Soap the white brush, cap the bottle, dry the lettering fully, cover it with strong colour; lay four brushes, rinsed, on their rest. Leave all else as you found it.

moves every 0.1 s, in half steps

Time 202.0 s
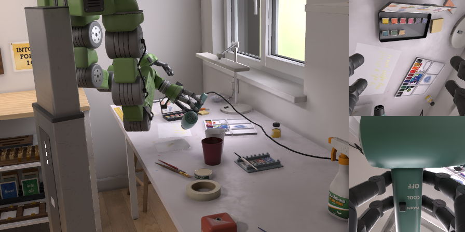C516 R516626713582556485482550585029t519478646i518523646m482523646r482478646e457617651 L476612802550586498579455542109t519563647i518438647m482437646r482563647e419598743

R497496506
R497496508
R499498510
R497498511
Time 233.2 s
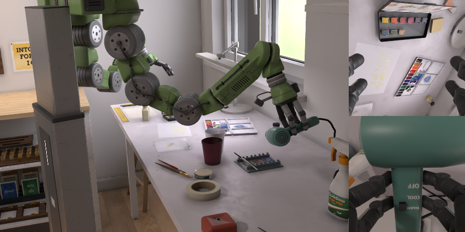C516 R587612581533592477496526597028t519478646i518523646m482523646r482478646e504599611 L476612802550586498579455542109t519563647i518438647m482437646r482563647e419598743

R460518469510492524500
R459518479511490525500
R459518484511490523500
R462518484511490520500
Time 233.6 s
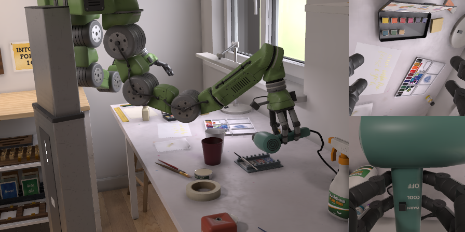C516 R578617577519597487485516598028t519478646i518523646m482523646r482478646e504595606 L476612802550586498579455542109t519563647i518438647m482437646r482563647e419598743

R463520486511492520500
R467522487511492520500 L497498500
R467528487510492518500
R470534490510492516500
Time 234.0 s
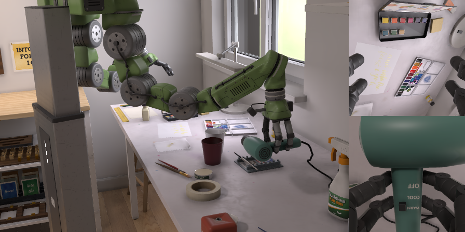C516 R571623574505600496477505597029t519478646i518523646m482523646r482478646e502592603 L476612802550586498579455542109t519563647i518438647m482437646r482563647e419598743

R475538491508494511500
R483540494506496508500
R489544497503498506500
R494544497
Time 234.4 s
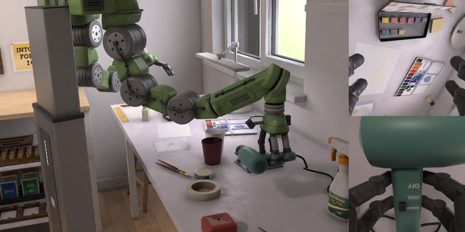C516 R568633573500600500474500597029t519478646i518523646m482523646r482478646e501595602 L476612802550586498579455542109t519563647i518438647m482437646r482563647e419598743

R497544500
R497540500
R499528501
R499516501
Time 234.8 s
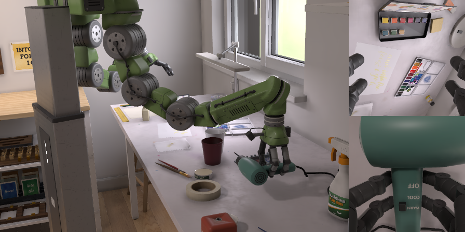C516 R568642573500600500474500597029t519478646i518523646m482523646r482478646e500600602 L476612802550586498579455542109t519563647i518438647m482437646r482563647e419598743

R497506500
hold
R497496500
hold
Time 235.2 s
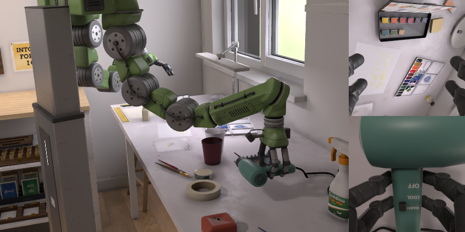C516 R568642573500600500475500597029t519478646i518523646m482523646r482478646e500601603 L476612802550586498579455542109t519563647i518438647m482437646r482563647e419598743

hold
hold
hold
R497496503
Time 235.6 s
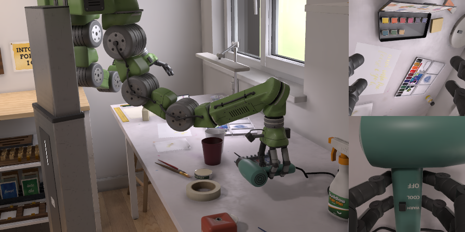C516 R568642573500600500474500597029t519478646i518523646m482523646r482478646e500601603 L476612802550586498579455542109t519563647i518438647m482437646r482563647e419598743

hold
hold
R497496500
hold
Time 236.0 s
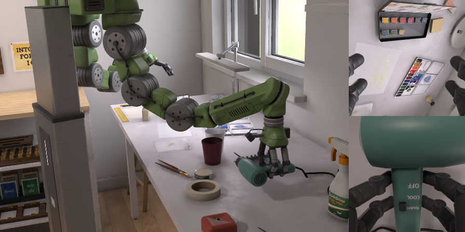C516 R568642574500600500474500597029t519478646i518523646m482523646r482478646e499601603 L476612802550586498579455542109t519563647i518438647m482437646r482563647e419598743

R497500500e506510497
R497508500e506514497
R497518500501500501500e500510500
R499528499
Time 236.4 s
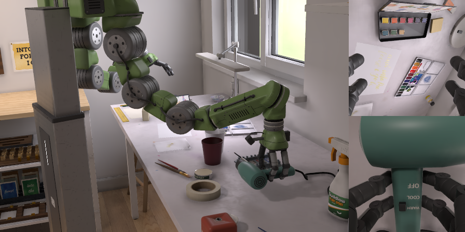C516 R568646573500600500474500597029t519478646i518523646m482523646r482478646e499604603 L476612802550586498579455542109t519563647i518438647m482437646r482563647e419599744

R497538500500500503500
R497538500
R497530500
R497522500
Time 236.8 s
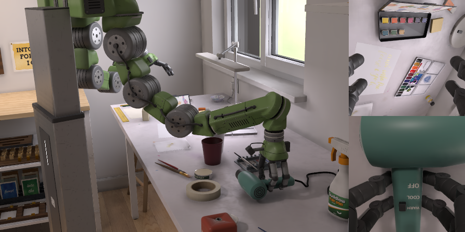C516 R568654573499600500474500597029t519478646i518523646m482523645r482478646e499606603 L476612802550586498579455542109t519563647i518438647m482437646r482563647e419599744

R497514500
R499508501
R499502501
hold
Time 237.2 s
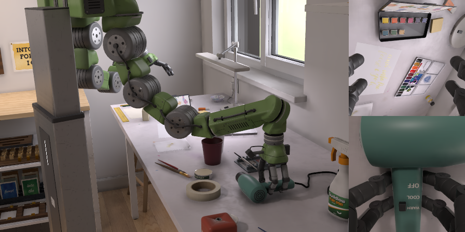C516 R568656573499600500474500597029t519478646i518523646m482523645r482478645e498607603 L476612802550586498579455542109t519563647i518438647m482437646r482563647e419599744

R497498500
R497498500
hold
R497500500500500500500t500518493i500473489m500473489r500526489
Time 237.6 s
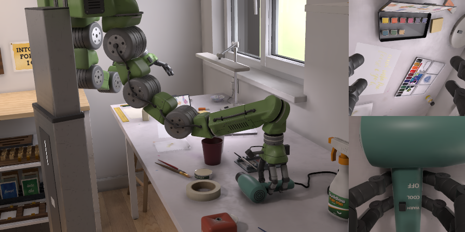C516 R568656573500600500474500597029t519478646i518523646m482523646r482478646e498607603 L476612802550586498579455542109t519563647i518438647m482437646r482563647e419599744

Rt500499500i500499500m500499500r500501500
Ri500501500m500501500r500499500
Rt500499500i500501500m500501500r500499500
Rt500499500i500501500m500501500r500499500
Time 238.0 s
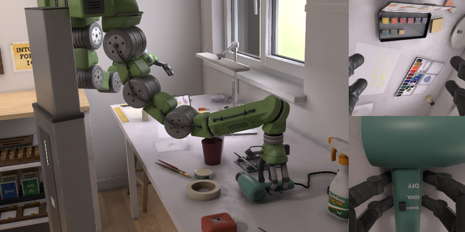C516 R568656573500600500474500597034t519476646i518526646m482525646r482475646e498608603 L476612802550586498579455542109t519563647i518438647m482437646r482563647e419599744

Rt500498500i500502500m500502500r500499500
Rt500491500i500508500m500509500r500492500
Rt500487500i500513500m500514500r500488500
Rt500490500i500509500m500510500
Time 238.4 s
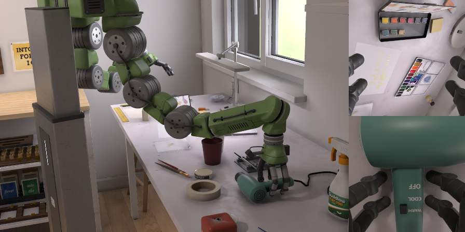C516 R567656573499600500474500597052t519466647i518534647m482535646r482467646e498608603 L476612802550586498579455542109t519563647i518438647m482437646r482563647e419599744

Rm500505500
hold
hold
hold
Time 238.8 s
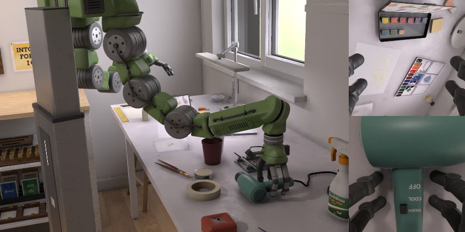C516 R567656573499600500474500597057t519463647i518537647m482537646r482463646e498608603 L476612802550586498579455542109t519563647i518438647m482437646r482563647e419599744

hold
R499488501t500494500i500506500m500505500r500494500
R499478501t500489500i500511500m500511500r500489500
R497464500t500484500i500516500m500516500r500484500
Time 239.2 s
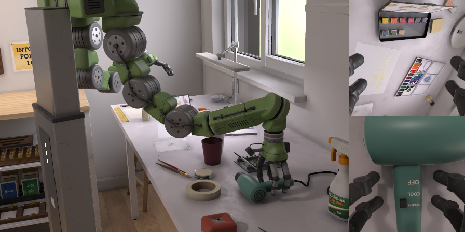C516 R567653574499600500474500597071t519456647i518543647m482543646r482457646e498607603 L476612802550586498579455542109t519563647i518438647m482437646r482563647e419599744

R497456500500498500500t500482500i500518500m500518500r500482500
R497454500500496500500t499482500i500519500m500519500r500481500
R496460501500492503500t499486500i500514500m500514500r500486500
R493468504501486504500r500491500
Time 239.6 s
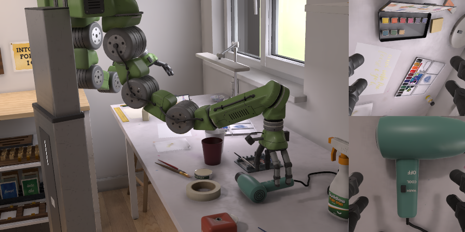C516 R567644574499600500470500595112t518435647i518564647m482564647r482436647e499603603 L476612802550586498579455542109t519563647i518438647m482437646r482563647e419599744

R492476506500480506500
R489476506500472506500
R487476507500464506500m500501500
R487478507503454506500
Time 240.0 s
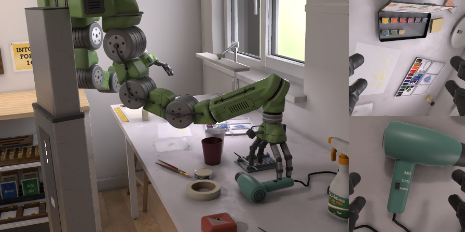C516 R565639575495600499448498586115t518433647i518565647m482566647r482434646e500599603 L476612802550586498579455542109t519563647i518438647m482437646r482563647e419599744

R486480506504446504500
R489482503506438503500
R490484499506434500500
R490490496507432499500
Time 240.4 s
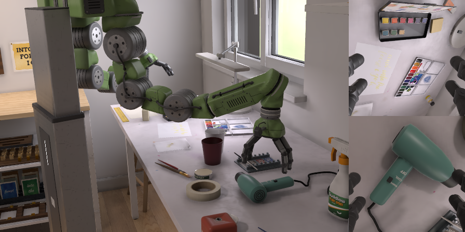C516 R563636576494600500415494552115t518433647i518565647m482566647r482434646e498594604 L476612802550586498579455542109t519563647i518438647m482437646r482563647e419599744

R487496496506430497500
R483502494504432493500
R480506494503432492500
R482510496501436493500
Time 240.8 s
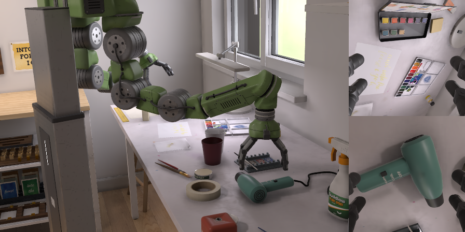C516 R559637575498600501400498502115t518433647i518565647m482566647r482434646e494593605 L476612802550586498579455542109t519563647i518438647m482437646r482563647e419599744

R483510497500444494500
R486508497500460494500
R489506497500474497500
R494502497499488499500
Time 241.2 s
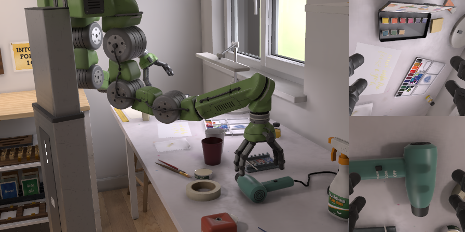C516 R557639574501600500403501475115t518433647i518565647m482566647r482434646e489595606 L476612802550586498579455542109t519563647i518438647m482437646r482563647e419599744

hold
R499500501500500500500
hold
hold
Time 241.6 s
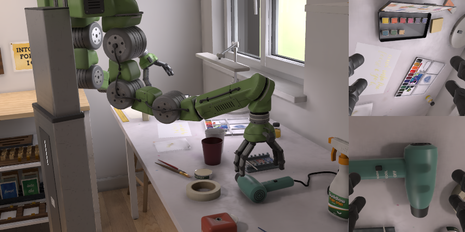C516 R557639574501600500403501474115t518433647i518565647m482566647r482434646e489595606 L476612802550586498579455542109t519563647i518438647m482437646r482563647e419599744

hold
R496504499
R494512497
R493522499
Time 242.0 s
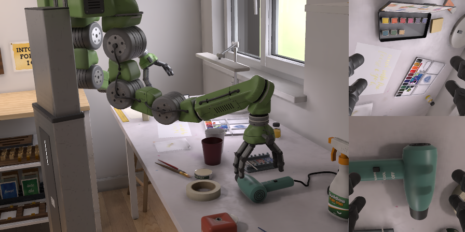C516 R557641574501600500403501474115t518433647i518565647m482566647r482434646e489596606 L476612802550586498579455542109t519563647i518438647m482437646r482563647e419599744

R494528500
R497530500501500499500
R499528499
R500524500
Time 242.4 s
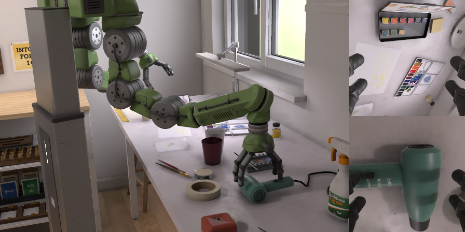C516 R556648574501600501403501474115t518433647i518565647m482566647r482434646e488599606 L476612802550586498579455542109t519563647i518438647m482437646r482563647e419599744

R501520501
R501516501
R501516501
R500512500t501501500
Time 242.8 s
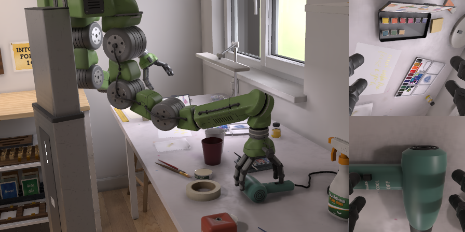C516 R557651574501600501403502474116t518433647i518565647m482566647r482434646e488601606 L476612802550586498579455542109t519563647i518438647m482437646r482563647e419599744

R500508500
hold
Rt500502500
R497502500
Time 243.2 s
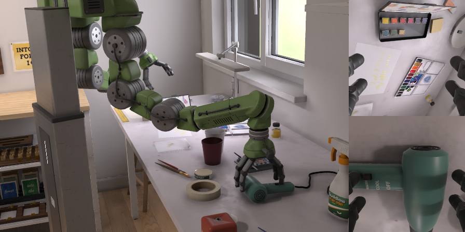C516 R557652574502600501403502475115t519434646i518565647m482566647r482434646e488602606 L476612802550586498579455542109t519563647i518438647m482437646r482563647e419599744

Re501474501
hold
Re503478500
Re503480500
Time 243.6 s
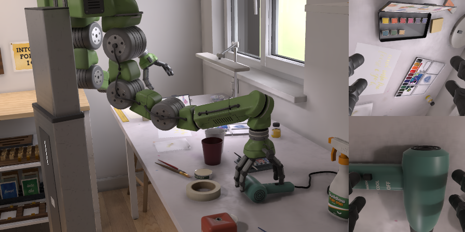C516 R557652574502600501403502474115t519434646i518565647m482566647r482434646e487601606 L476612802550586498579455542109t519563647i518438647m482437646r482563647e419599744

Re503480500
R499500499500500500500t499504501i500498500m500497500r500503500
R496500499t500509501i500493500m500491500r500509500
R493500499500500503500t500512500i500489499m500488500r500512500
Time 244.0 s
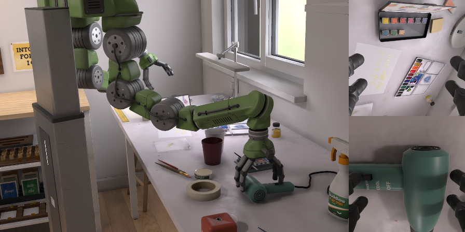C516 R557652574502600501403502474108t518437646i518561647m482561647r482439647e487601606 L476612802550586498579455542109t519563647i518438647m482437646r482563647e419599744

R493500499i500489499m500488500r500512500
R493500499t500500501i500499500m500495501r500506501
R492500497t500508502i500487502m500486501r500512501
R492500497t500521503i500472501m500472500r500526500
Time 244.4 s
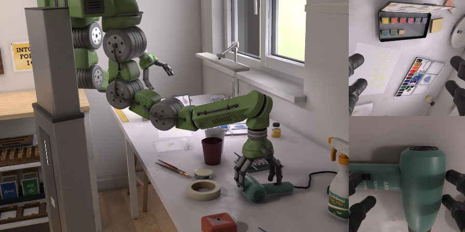C516 R556651574502600501403502474102t519437646i518554647m482554647r482451647e487601607 L476612802550586498579455542109t519563647i518438647m482437646r482563647e419599744

R493500499t500532501i500461497m500462497r500537496
R493500499
Rt500533495i500466491m500468492r500525491
R494502497t499526497i500478495m500481496r500508497
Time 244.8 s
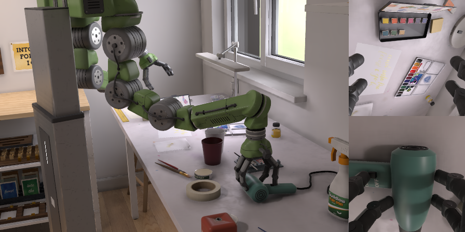C516 R555651574502600501403502474078t519447647i518541648m482539647r482475645e486601607 L476612802550586498579455542109t519563647i518438647m482437646r482563647e419599744

R493502496t499520498i500486497m500488497r500499499
R492504497t499513499i500492498m500495498r500491501
Rt500505500i500497499m500497499r500492501
Rt500504500i500501500m500501500r500491501
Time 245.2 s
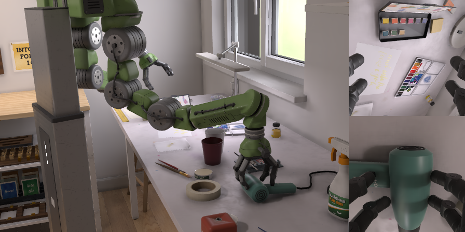C516 R554650573502600500403502474068t518452646i518537646m482536646r482468646e485601607 L475612802550586498579455542109t519563647i518438647m482437646r482563647e419599744

Rt500503501i500503501m500503501r500493501
Rt500502501i500504501m500504501r500493501
R496508499t500501500
R496504499t500501500i500504500m500504500r500495500
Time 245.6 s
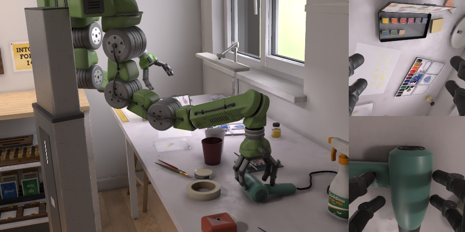C516 R554651573502600500403502474073t518452646i518541647m482539647r482461647e485601607 L476612802550586498579455542109t519563647i518438647m482437646r482563647e419599744

R496502499t500500501i500506500m500507500r500492500
R499496499t500499501i500508500m500509500r500490500
R499492499
R499492499
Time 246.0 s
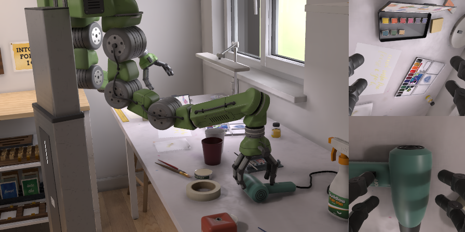C516 R554649573501600501403502474080t518451647i518548647m482548647r482452647e485601607 L476612802550586498579455542109t519563647i518438647m482437646r482563647e419599744

R499492499m500502500
hold
Rt500500499
hold
